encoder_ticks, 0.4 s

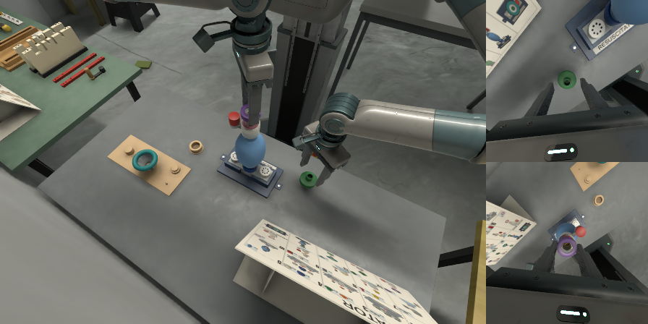R joints 90 9 -90 117 -90 90 -28, 431 60 302, 0 0 -100, -70 -71 0, 49. L joints 63 54 -102 133 -126 78 -124, 372 245 79, 0 0 -100, -50 -87 0, 68. Torso joints 768. Base. Camera 767 260 713, -43 -29 -86, -53 85 -2
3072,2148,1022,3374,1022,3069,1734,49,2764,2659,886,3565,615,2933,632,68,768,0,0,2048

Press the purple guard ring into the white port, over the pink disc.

3061,2147,1011,3374,1006,3063,1735,39,2764,2659,886,3565,615,2933,632,68,768,0,0,2048
